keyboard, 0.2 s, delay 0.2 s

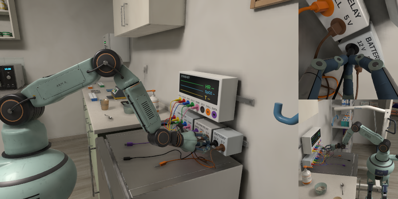R 261 406 777, 89 30 34, 45 -48 -75, 2, tips 0 -9 146, 7 4 146, -8 4 146. Base. Camera 483, 0 24 97, 100 0 0

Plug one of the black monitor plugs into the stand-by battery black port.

> d5 w1 x2 index -1 0 -1 middle 1 0 -1
